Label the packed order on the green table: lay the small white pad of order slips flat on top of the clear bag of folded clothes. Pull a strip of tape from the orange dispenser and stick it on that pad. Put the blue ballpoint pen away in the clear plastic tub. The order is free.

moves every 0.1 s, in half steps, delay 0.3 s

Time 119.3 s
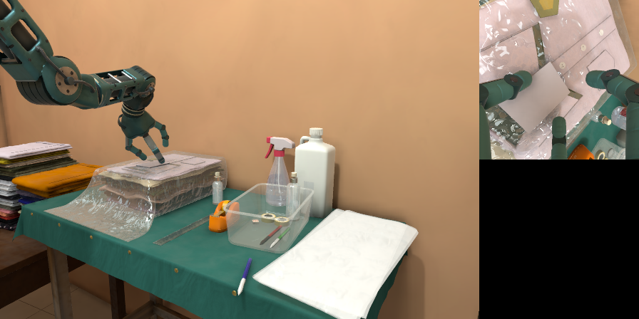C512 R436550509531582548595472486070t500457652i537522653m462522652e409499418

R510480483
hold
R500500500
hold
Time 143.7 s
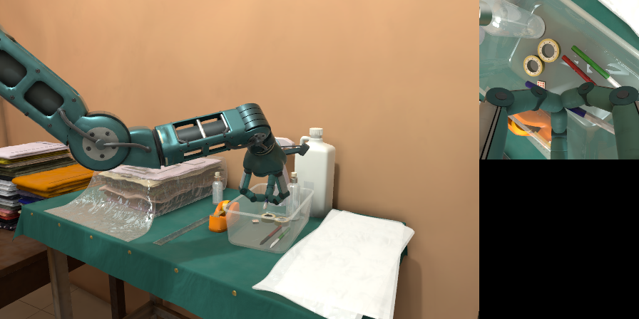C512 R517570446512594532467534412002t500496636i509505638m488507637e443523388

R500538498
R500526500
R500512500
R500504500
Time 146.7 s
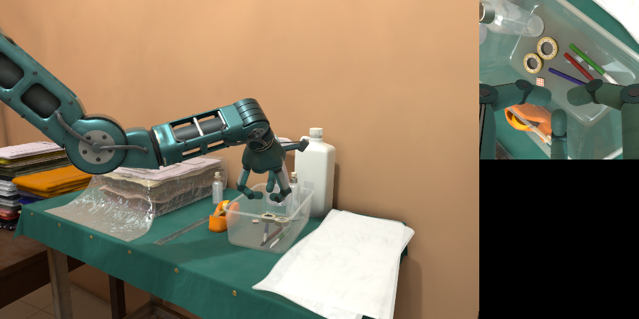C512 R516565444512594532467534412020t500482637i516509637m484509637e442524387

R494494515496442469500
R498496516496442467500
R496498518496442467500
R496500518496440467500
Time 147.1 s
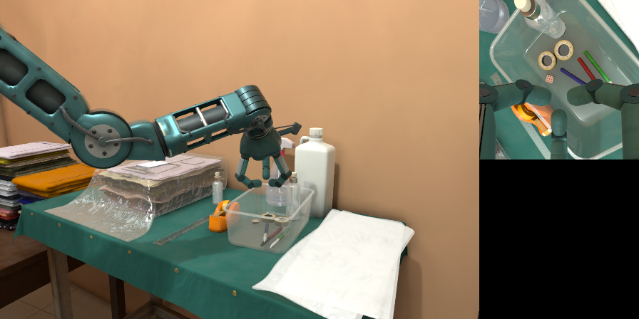C512 R515558448516593534492536407020t500482637i516509637m484509637e443522389

R495500520494440467500
R498502518492442467500
R497500520490444466500
R497500520488444466500
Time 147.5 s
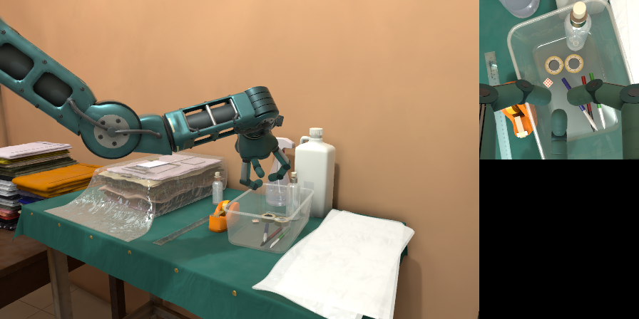C512 R515558452522589540539529413020t500482637i516509637m484509637e447519390

R495500520488442466500
R496500518488442466500
R496500518487444464500
R494500517485444464500
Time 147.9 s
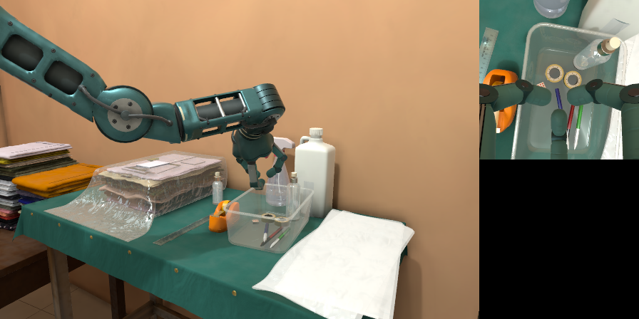C512 R514558456527586543575510434020t500482637i516509637m484509637e451513393

R492500517484444466500
R494498517484444468500
R492500517482444467500
R490500515482446465500
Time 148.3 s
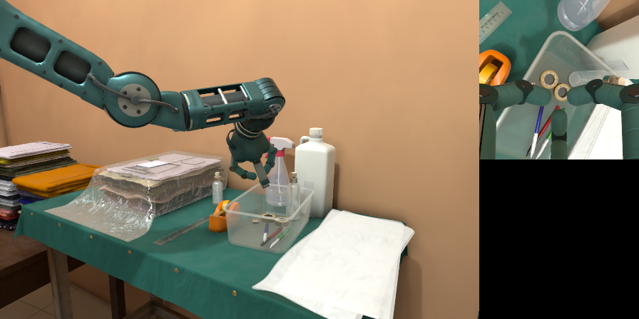C512 R513558460530583546594483469020t500482637i516509637m484509637e453507398

R488502515480446465500
R488500513480444467500
R486498512480444469500
R485500510480444469500
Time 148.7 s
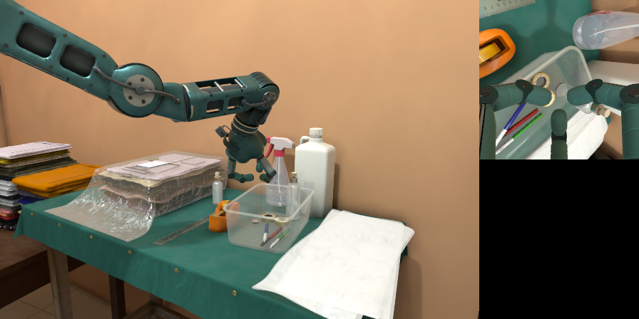C512 R511558463531582548591459510020t500482637i516509637m484509637e453504403

R483502510478444469500
R481500508478444469500
R479500507478444469500
R477500505478444471500
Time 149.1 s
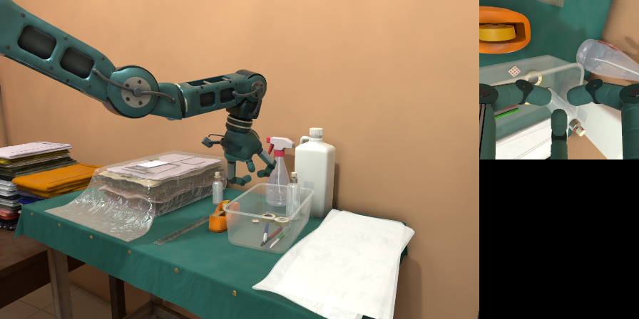C512 R508558465530582549568446549020t500482637i516509637m484509637e449504408

R475502505477444473500
R473502503477442473500
R473504503479442473500
R472504500479442475500
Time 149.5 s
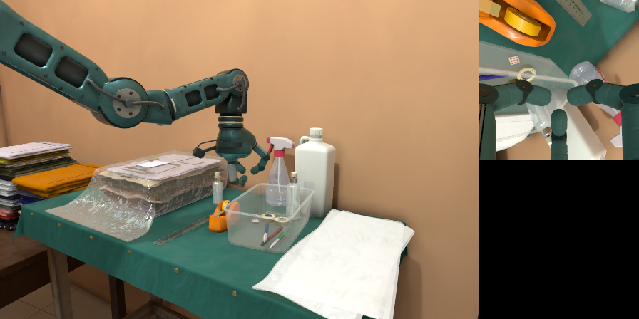C512 R504558466528583548530445578020t500482637i516509637m484509637e443509411

R472508500479442475500
R474510499479440475500
R474514497479440475500
R473518492481444477500
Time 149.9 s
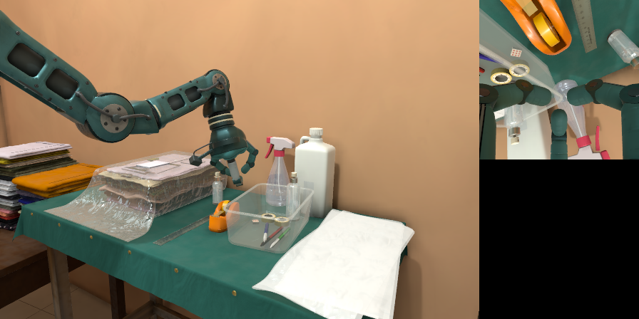C512 R499559467524586546485457589020t500482637i516509637m484509637e436516412

R462538481488460486500
R454558468495480493500
R464562463498494498500
R484552468
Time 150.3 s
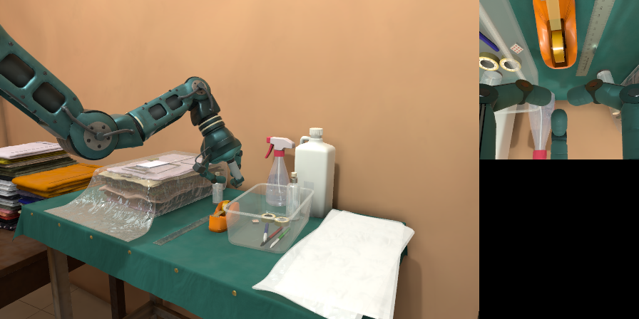C512 R493563465521588543445475579020t500482637i516509637m484509637e428524409

R505534476
R514520482
R515506492
hold
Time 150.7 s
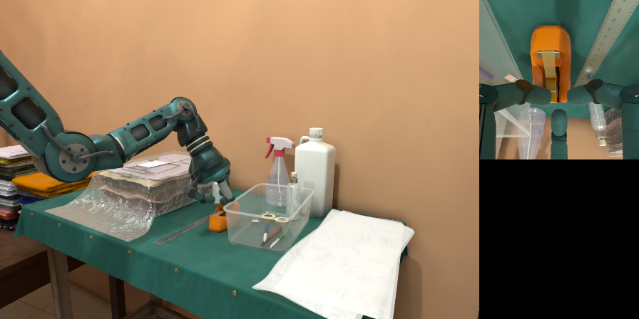C512 R487574459520588542440477577020t500482636i516509637m484509637e421532402

hold
hold
hold
R498508498500498500500
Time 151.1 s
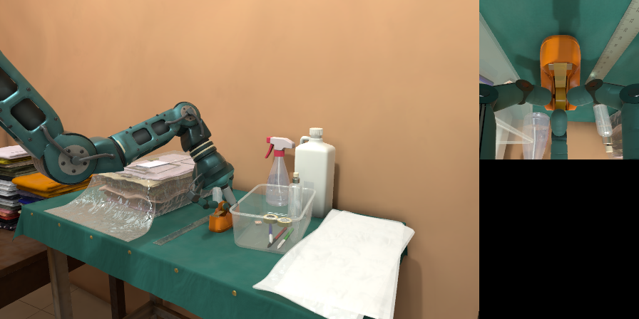C512 R489575457520588542441476577020t500482636i516509637m484509637e421533400

R497516496
R497520496500498500500
R498516498
hold
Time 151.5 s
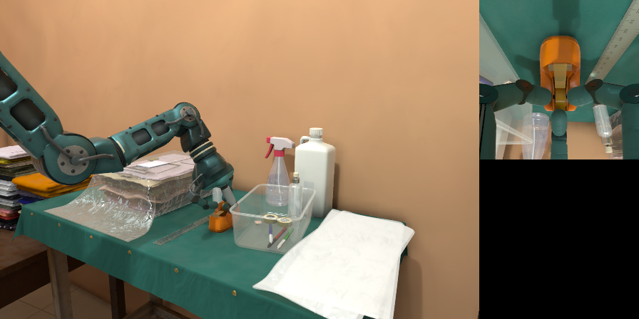C512 R489576457520588543440477576020t500482637i516509637m484509637e421533400

hold
hold
Rt500503500i497499500m502499501
Rt500505500i496497500m504498501
